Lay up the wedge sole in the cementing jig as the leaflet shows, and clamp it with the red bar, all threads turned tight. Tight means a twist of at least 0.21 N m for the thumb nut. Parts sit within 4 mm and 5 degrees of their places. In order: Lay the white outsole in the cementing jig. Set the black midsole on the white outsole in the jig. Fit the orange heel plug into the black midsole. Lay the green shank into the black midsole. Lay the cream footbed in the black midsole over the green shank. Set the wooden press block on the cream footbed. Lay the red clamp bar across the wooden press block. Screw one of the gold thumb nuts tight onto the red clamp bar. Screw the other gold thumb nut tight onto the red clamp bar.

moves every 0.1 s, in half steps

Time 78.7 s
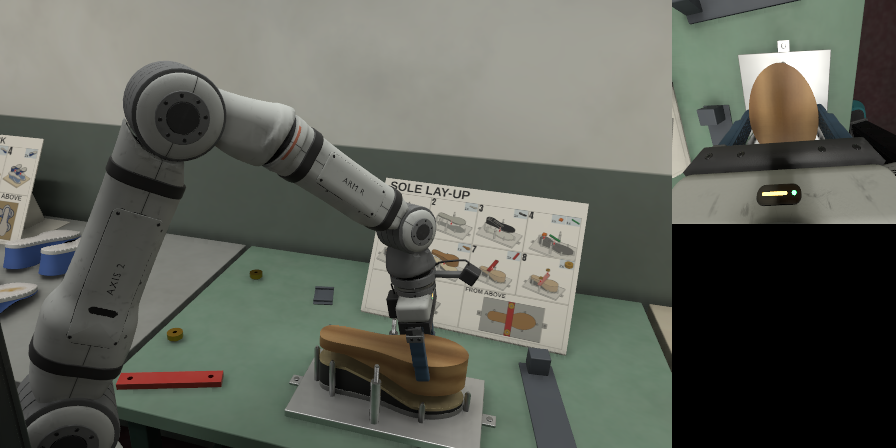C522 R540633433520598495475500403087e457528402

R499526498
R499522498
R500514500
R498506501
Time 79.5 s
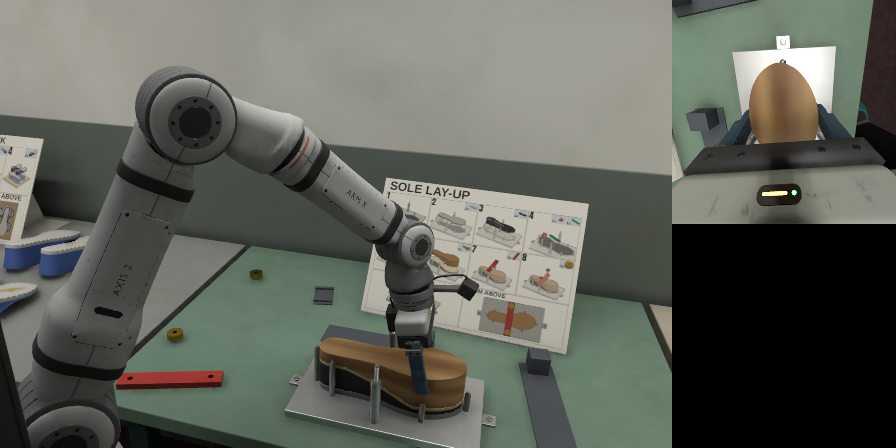C522 R540639433520598495475500403088e459529403

hold
hold
hold
hold
R500480500
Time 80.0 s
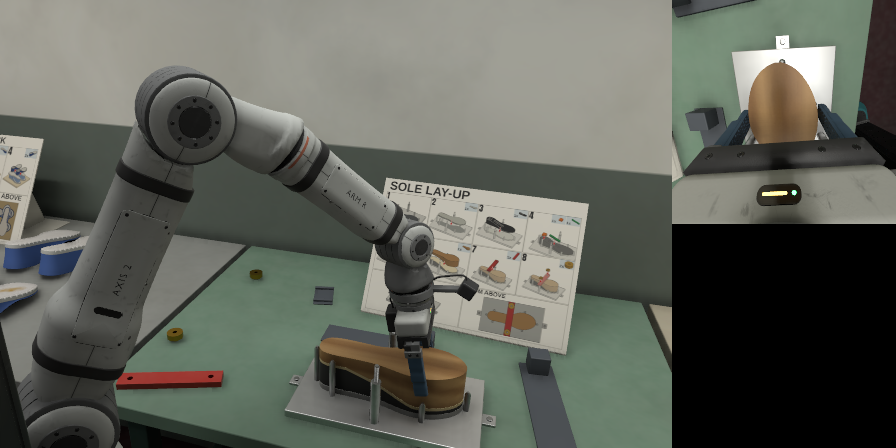C522 R540639433520598495475500403095e459529403

R498456501
R485434507501500502500
R468424513504498502460
R435434523510494501460
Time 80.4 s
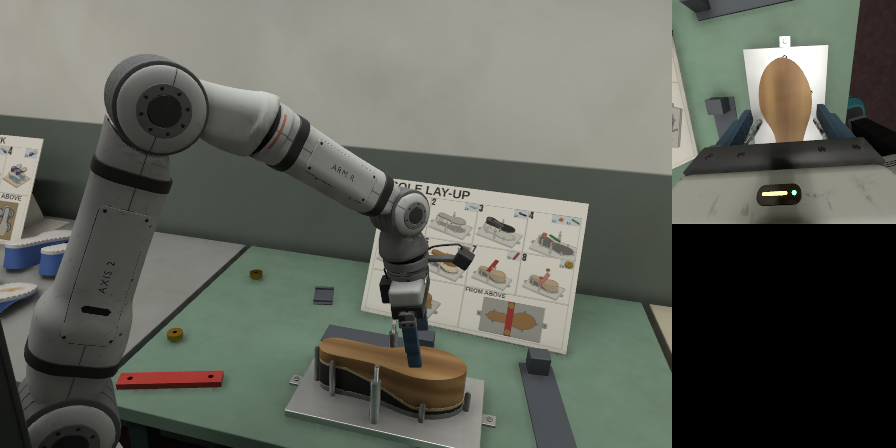C522 R535625435519598497476502403088e452525401

R404454530515490498462
R385474535519488493500
R381486535521488492500
R379496532522488494500
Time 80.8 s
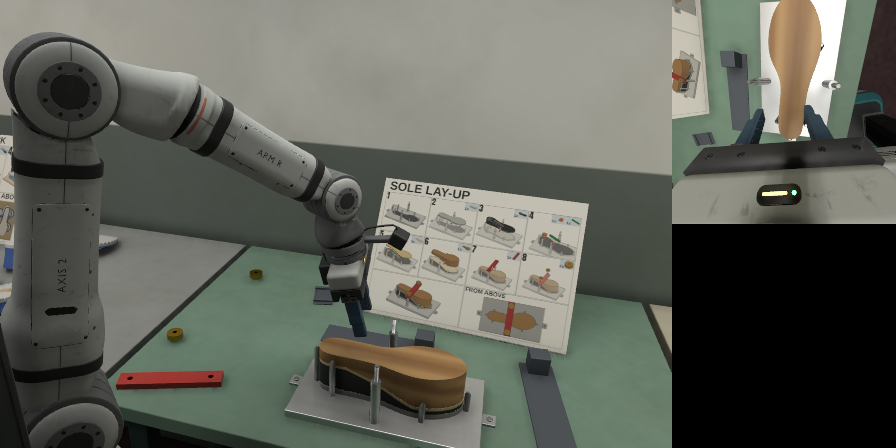C522 R511620443524596512485516403054e432520392

R378504527520488495500
R376510524516488500500
R374514520511488507500
R374522516505486516500
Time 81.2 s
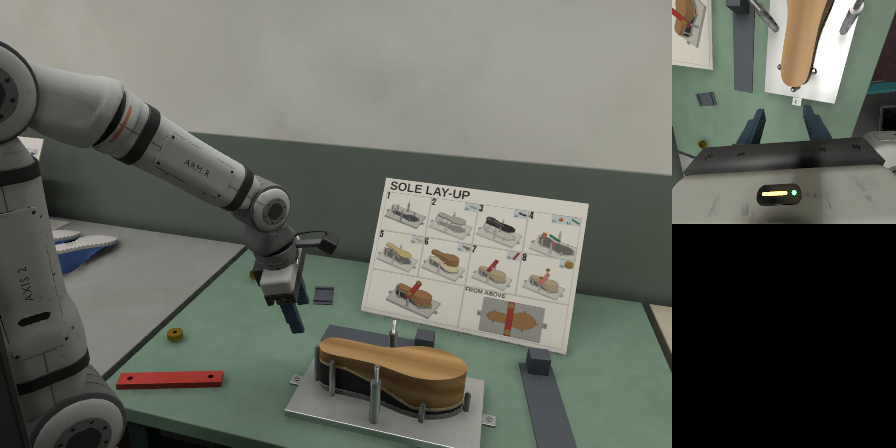C522 R485622448522595524493526404054e416519381

R371526511498486524500
R372530505493486535500
R376532500487486541500
R387532499483486545500
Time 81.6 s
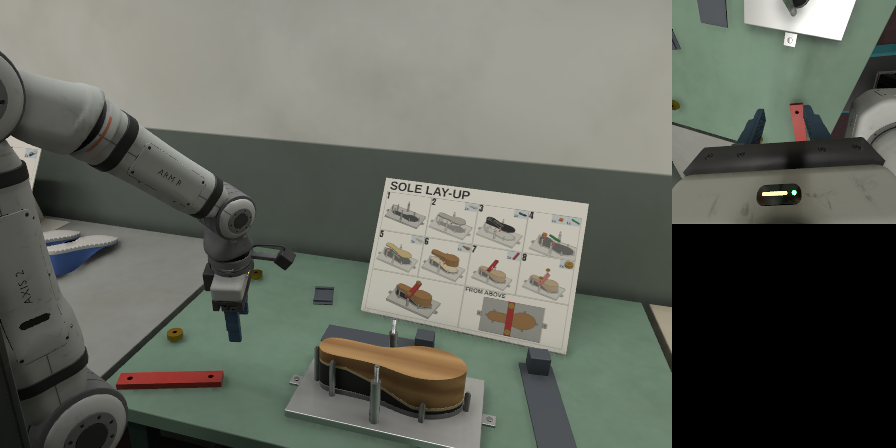C522 R459628449496598519497519402054e414519377

R395532496480488547500
R404534495479488546500
R410536494480488545500
R420540492483488541500
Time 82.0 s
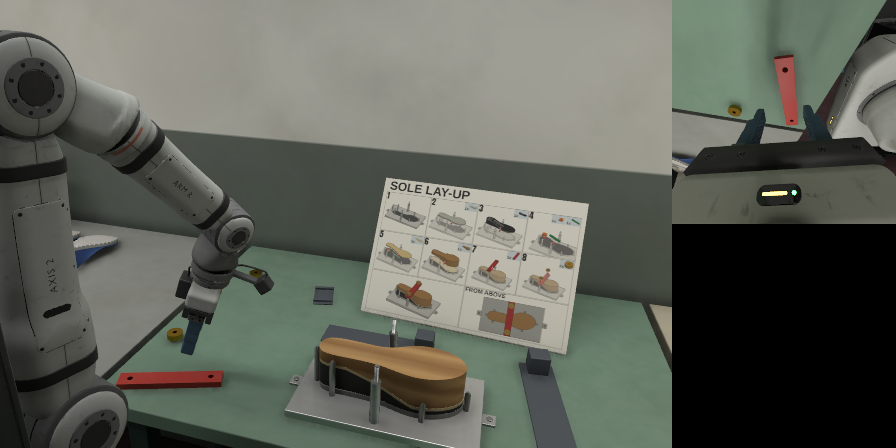C522 R439636448464593504502506400054e421519386

R432544492484490535500
R452544494490494525500
R470538497495498515500
R486522497
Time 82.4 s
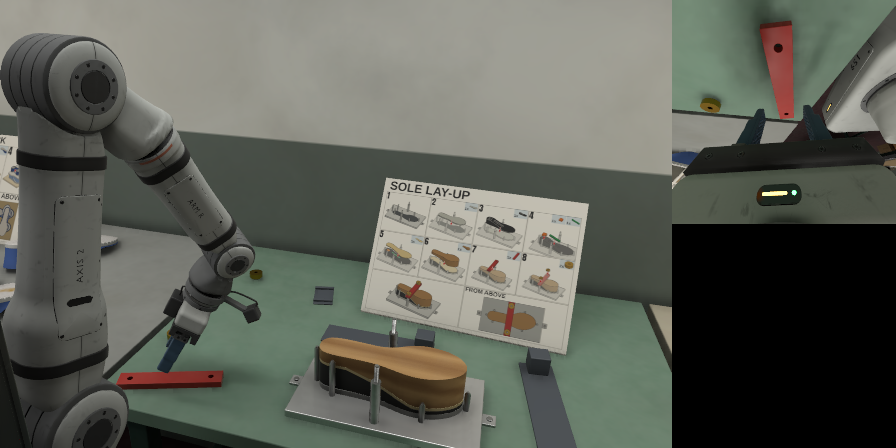C522 R430644448450586497505500400054e429520400

R497508499
hold
R500500500
hold
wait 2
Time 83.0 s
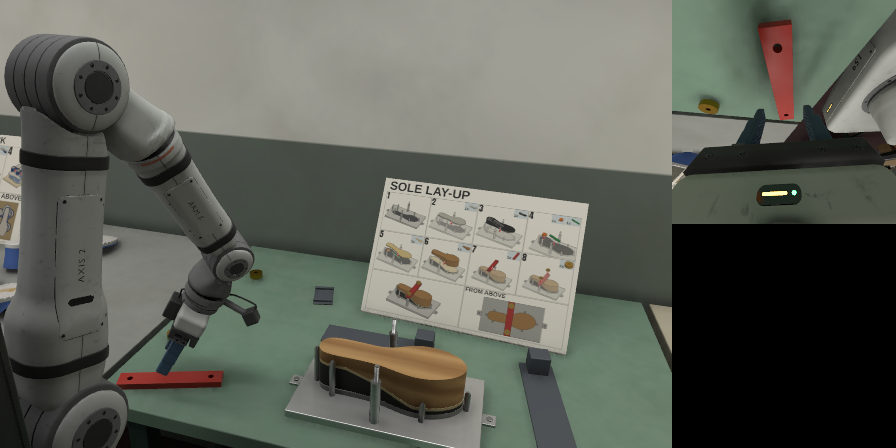C522 R430644448450586497505500400054e430521401

R499514498500498500488
R498530497
R499540498
R500540500502500499500
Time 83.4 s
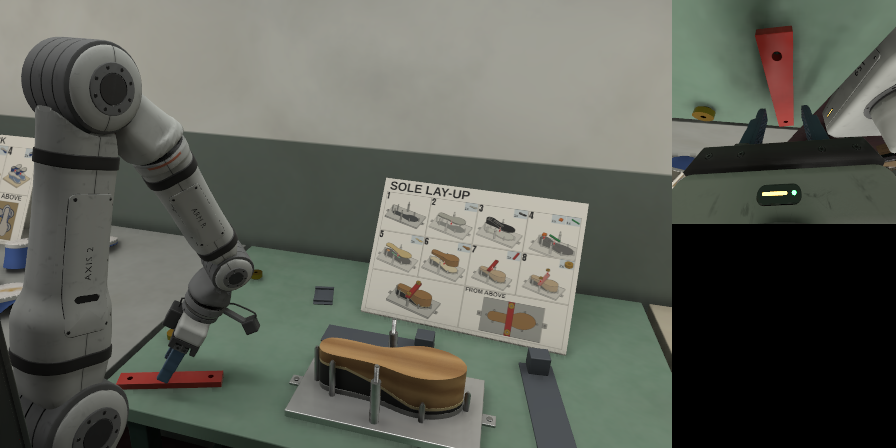C522 R429650447450586497506500400044e432522405

R500534500
R499524498
R500512500
hold
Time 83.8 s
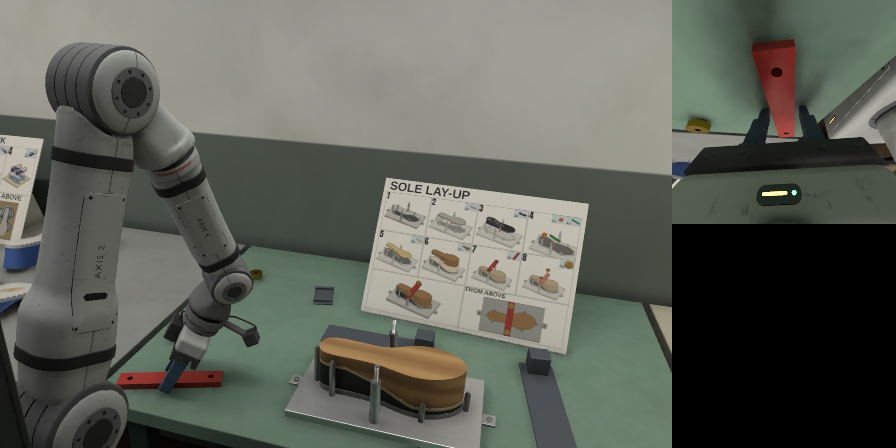C522 R429655447450587497506501400042e435523410

hold
R500504500500500500460
R500502500500500500460
R500502500502500499460
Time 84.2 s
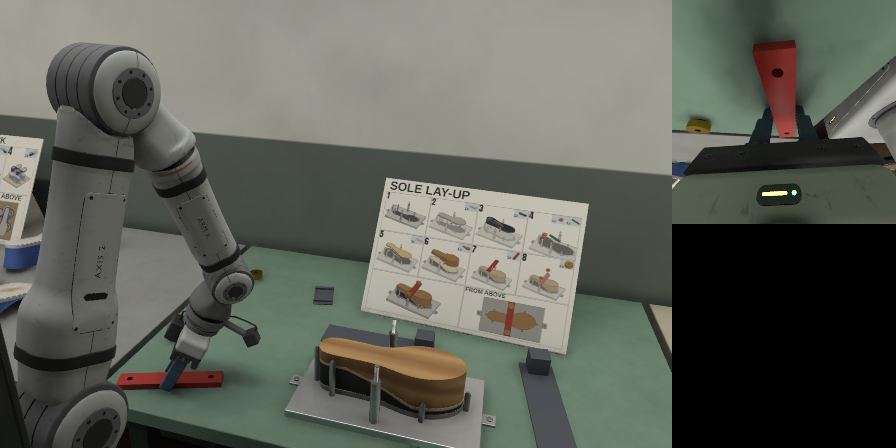C522 R429655447450586497506500400032e435523410

R500502500502500499468
R500504500500500500500
hold
hold
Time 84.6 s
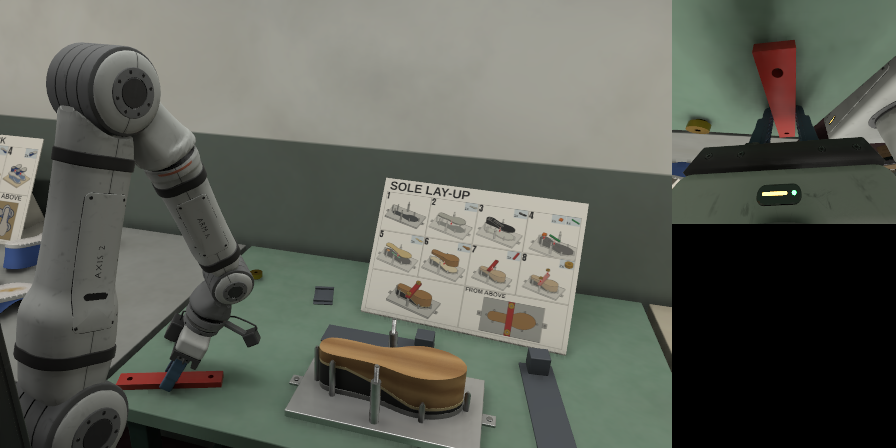C522 R429655447450586497506500400031e435523410

hold
R503482501502502499500
R511462503501506495500
R528450504505518485500
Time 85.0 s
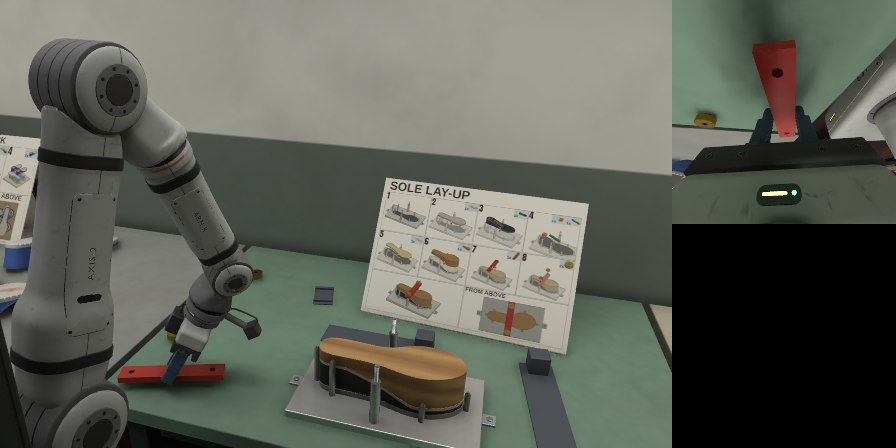C522 R431650447452588499503501400031e433522406

R546448507507528477500
R561452508510536470500
R568456508514542468500
R574462511514544468500
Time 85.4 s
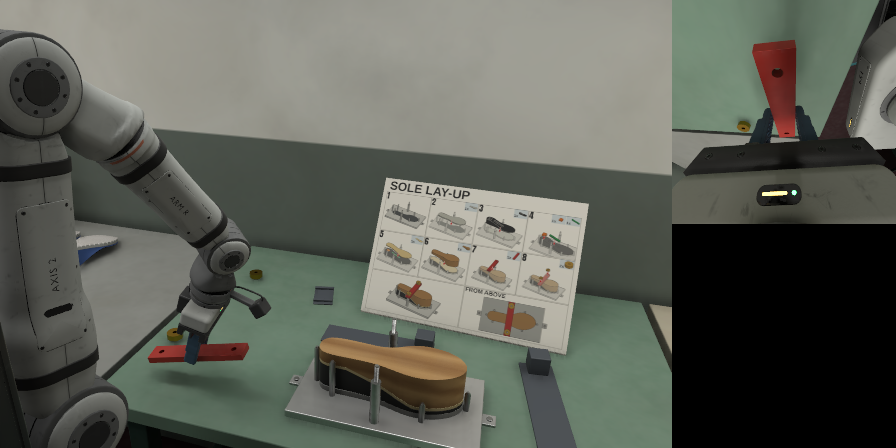C522 R444640449474595517476511403031e422519388

R580464512514546468500
R585464514515550470500
R590462506517554473500
R598460499517558478500
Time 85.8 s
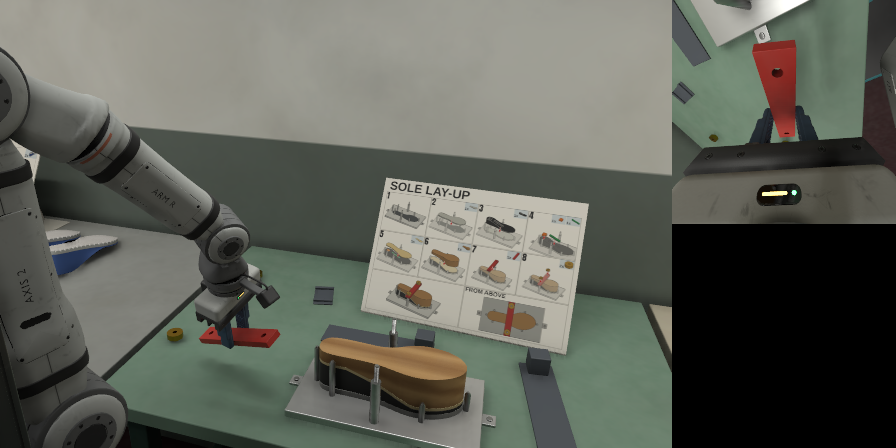C522 R462633450503595531447528420031e414519378

R605460492516564483500
R615460489513568494500
R623462486512570504500
R626466484512568516500
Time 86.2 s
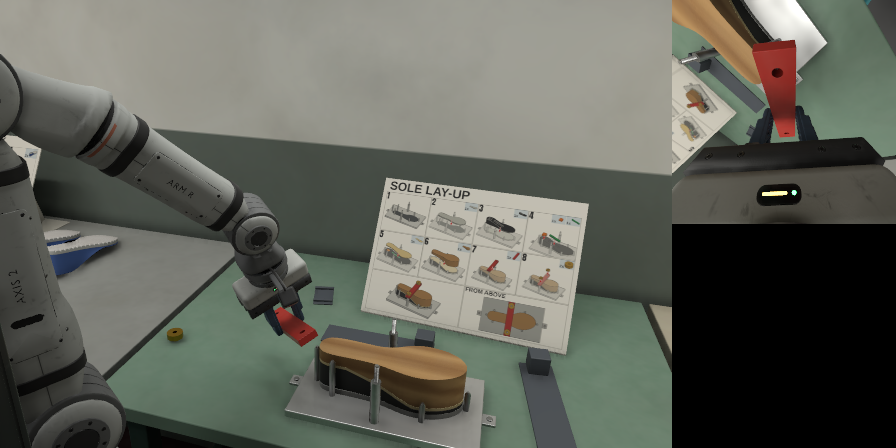C522 R487625447521592534416535458031e413519379

R624470481513566525500
R623476479518566534500
R620480478524564535500
R607488479527556533500
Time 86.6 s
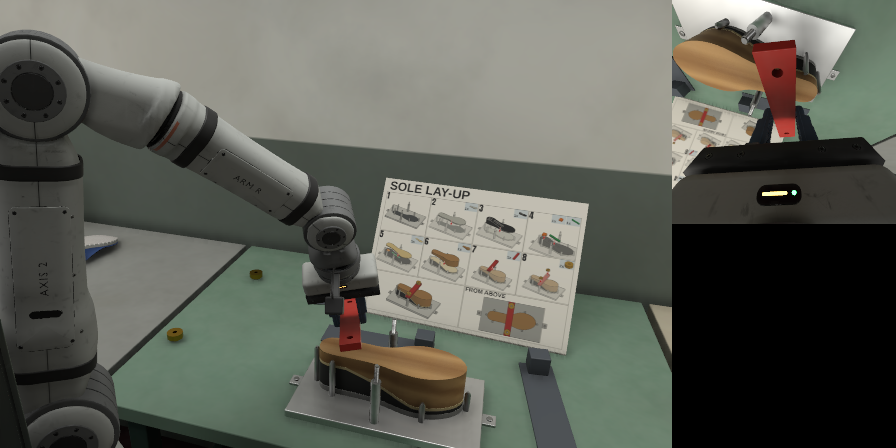C522 R512620442516591539401515505031e427519387

R589496481526546527500
R563508485519534519500
R542514488513522511500
R520512495508512505500
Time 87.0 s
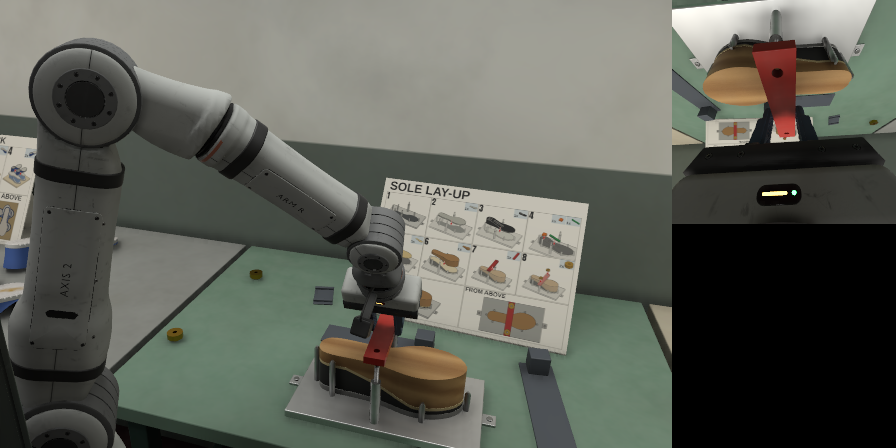C522 R524621439514587548404500528031e440521390

R506504499
hold
hold
hold
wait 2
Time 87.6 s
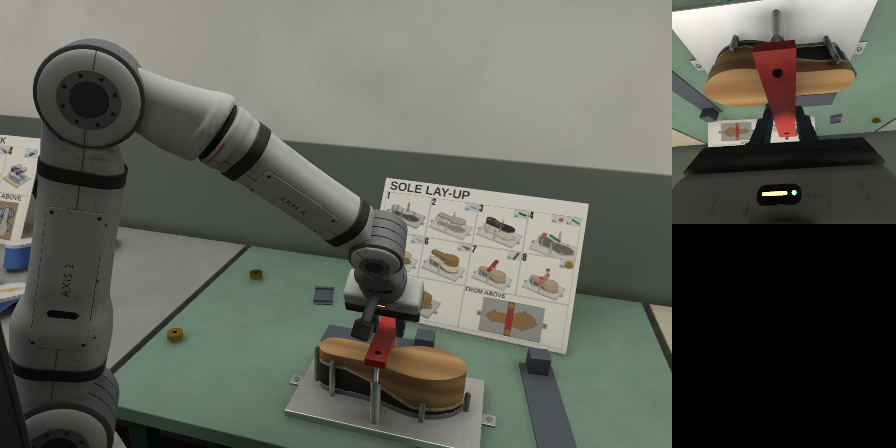C522 R524622439514587548404500529031e441521390

R498512501
R498528501497498499500
R498538501
R500538500
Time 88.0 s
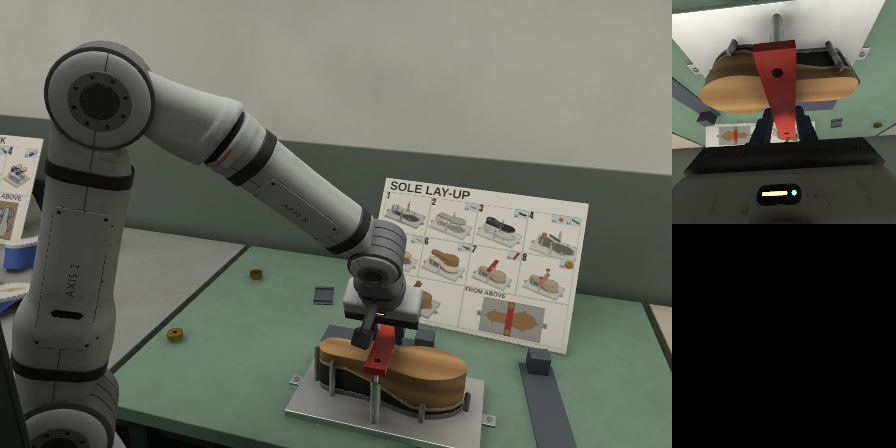C522 R524627439514587547404500528031e443522391

R499530498
R500522500
hold
hold
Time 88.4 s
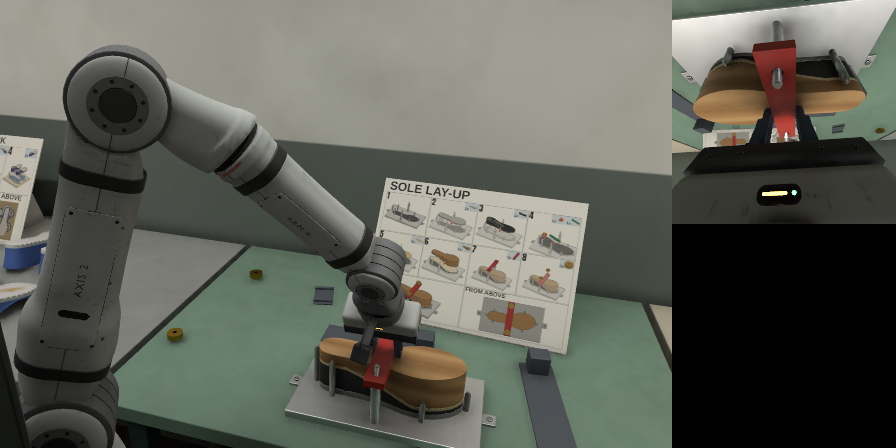C522 R524632439514587547404500528031e446523392

R499500498
hold
R500500500500500500510
R500500500498500501508
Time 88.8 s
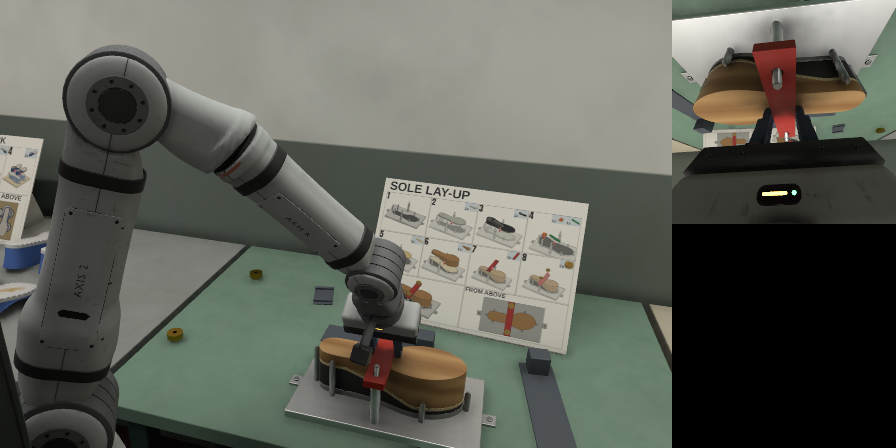C522 R524632439514587547404500528032e446523392

hold
hold
hold
hold
R500478500
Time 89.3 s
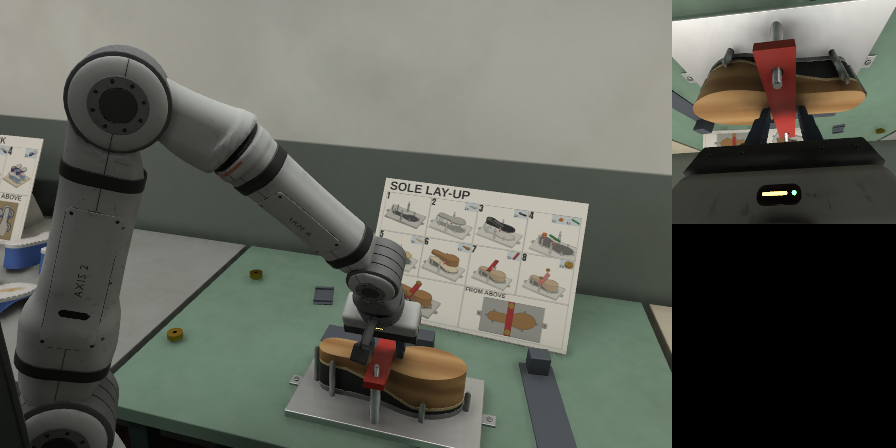C522 R524632439514587547404500528039e446523392

R497458507499496498514
R487452529492480486500
R476462557483462473500
R466474579477446462500
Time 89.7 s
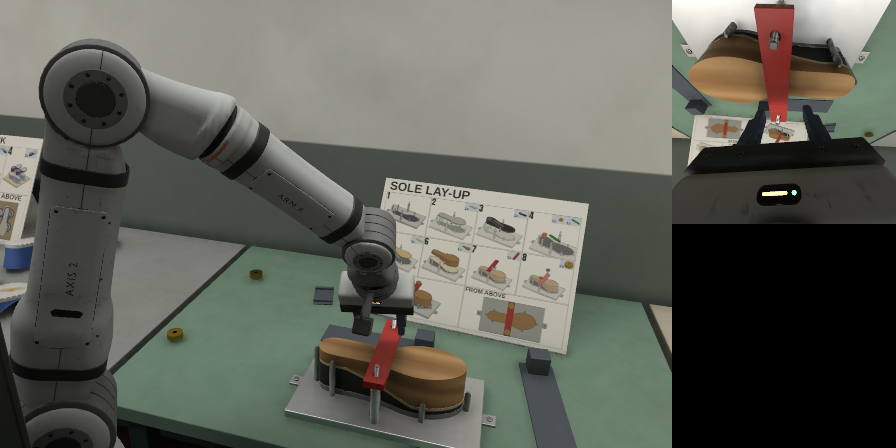C522 R521623445516589543402511514053e440521392

R459484590477438458500
R453494599477432458500
R448500604478428457500
R446506608482426459500
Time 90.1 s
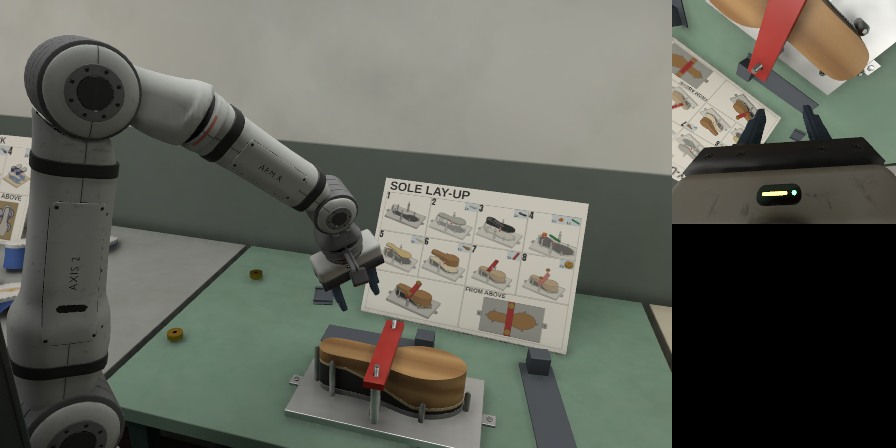C522 R512622466525590537415538463053e435521396

R442510608484426463500
R437512608484424465500
R434514608483424468500
R434518608483424473500
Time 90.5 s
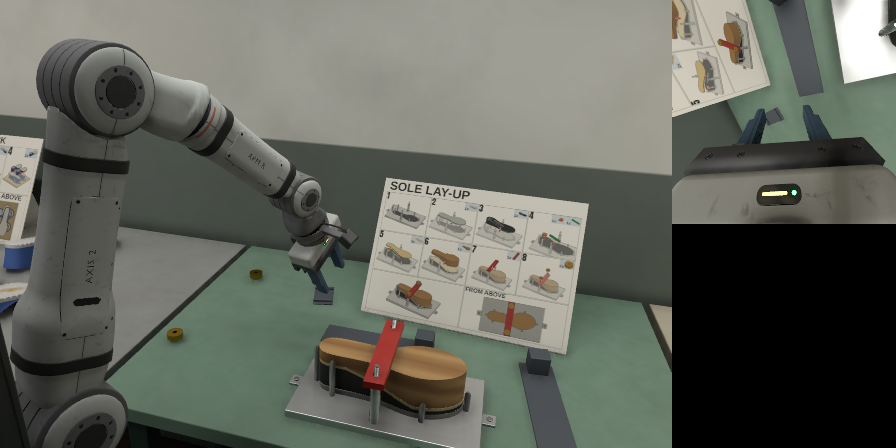C522 R500624489527588539460547422053e436522405

R432520607483424475500
R430522604480424479500
R426524599478424483500
R427526596475424485500
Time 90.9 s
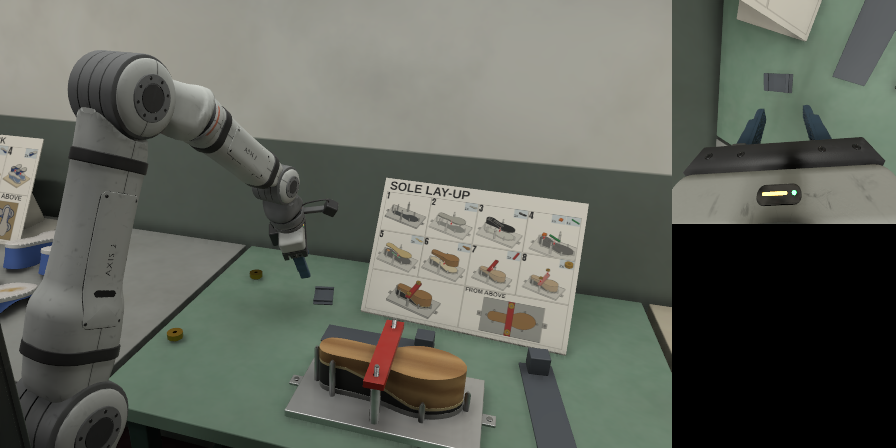C522 R486628511519590539516536408053e438527419

R427528591473426486500
R429528583470428490500
R432528577468432494500
R434530573467434496500
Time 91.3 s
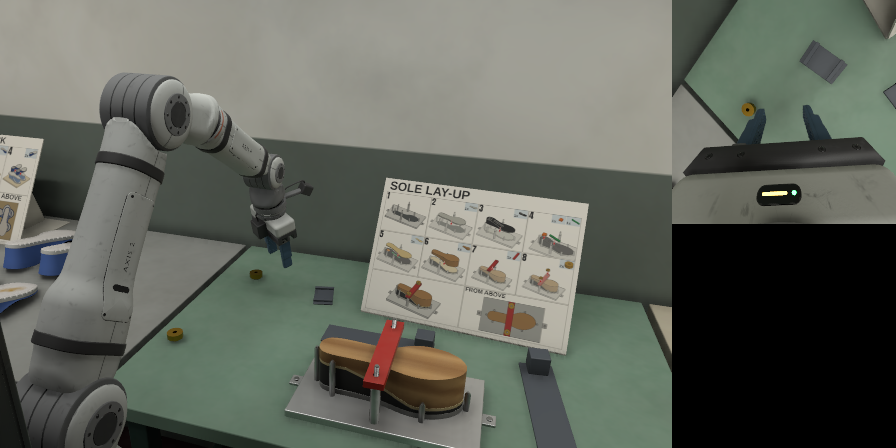C522 R471634530509596525564514424053e438536437

R435532570467436499500
R440532560471442502500
R450532549476450503500
R464532536483464503500
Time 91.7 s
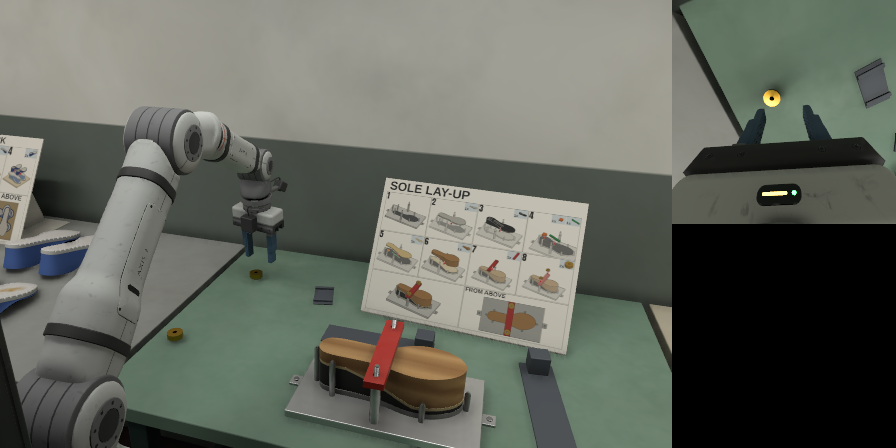C522 R459641543501600505590501457053e437551456

R475530524489476502500
R488518512496488500500
hold
hold
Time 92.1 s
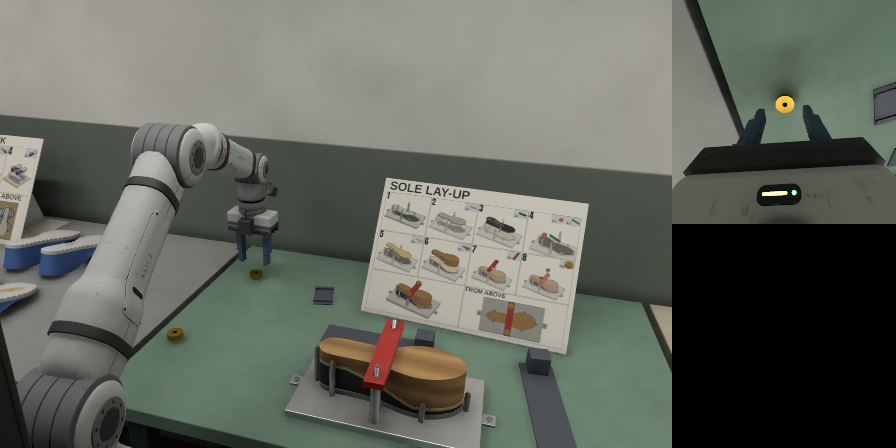C522 R455645547500600500594500467053e436557461

hold
hold
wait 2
R502514499498502501488
R503528501
